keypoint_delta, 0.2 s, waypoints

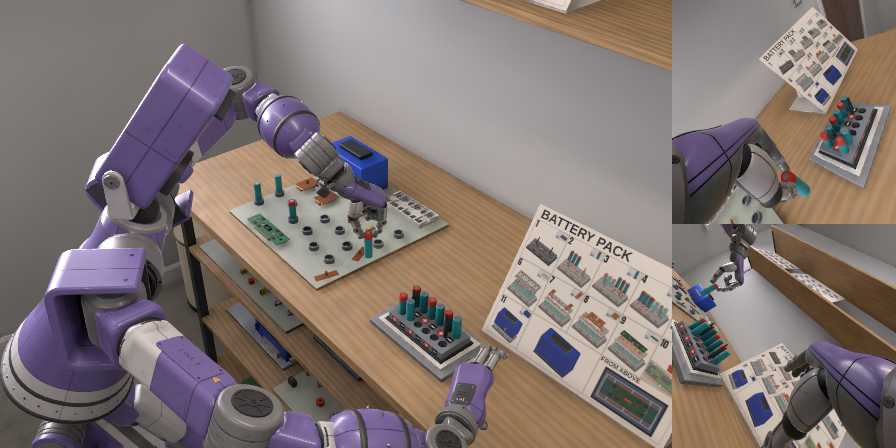R 222 954 861, 52 68 52, 15 -68 72, 96, tips 15 -12 123, 21 106 124, 4 106 125, -13 107 122. L 40 922 1285, -1 100 0, -99 -1 -11, 7, tips 15 -30 124, 16 -59 125, 7 -45 65, -10 -42 58. Base. Camera 1105, -2 57 82, 100 3 0

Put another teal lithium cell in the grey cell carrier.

R500499501t500500500i500500500m500500500r500500500 L560489417507500499493500500t501493498i501507498m500500500r500501501 B500500500
